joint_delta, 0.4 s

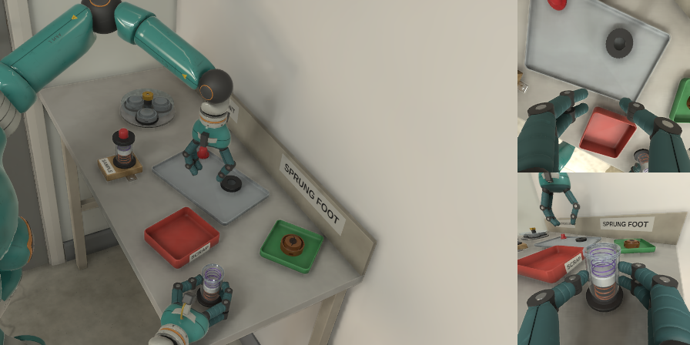R joints 61 62 -59 118 141 11 9, 516 -18 37, 54 83 -14, 84 -54 0, 39, tips 0 -29 145, 12 27 146, -12 27 146. L joints 137 75 -113 98 -68 74 9, 535 269 101, 0 1 -100, 83 -55 0, 44, tips 0 31 146, 12 -30 147, -12 -30 146. Torso joints 381. Base. Camera 380 -722 942, 21 74 -63, 98 -17 13

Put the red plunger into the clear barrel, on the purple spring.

R499499500500500500500485t500509498i500493498m500493499 L460586504438482523360501t500500500i500500500m500500500 B500500500
